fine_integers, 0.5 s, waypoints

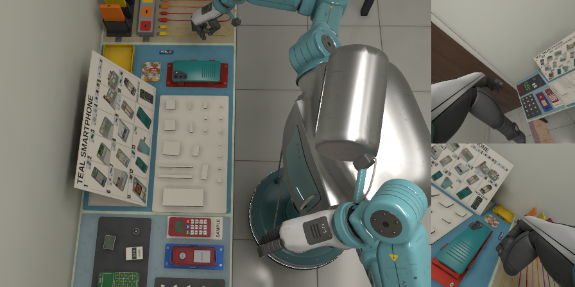R 274 -551 953, 6 16 -99, 96 -28 1, 0, tips 21 44 81, 17 48 124, 6 44 74. L 256 198 1483, 0 0 -100, -100 0 0, 96, tips 15 12 123, 21 -106 124, 4 -106 125. Base. Camera 387 268 2296, -4 -32 -95, -97 24 -4
27370,-55111,95318,-24291,-18236,-2167,0,2092,4429,8075,1730,4767,12450,598,4382,7431,25599,19840,148322,22196,-22192,4,9600,1521,1198,12310,2117,-10568,12423,409,-10622,12529,0,0,0

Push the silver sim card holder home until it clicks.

26485,-54935,96047,-24252,-18233,-2154,0,2087,4426,8069,1735,4734,12453,610,4310,7464,25570,19838,148319,22196,-22195,12,9600,1521,1198,12310,2117,-10568,12423,409,-10622,12529,-2,0,0
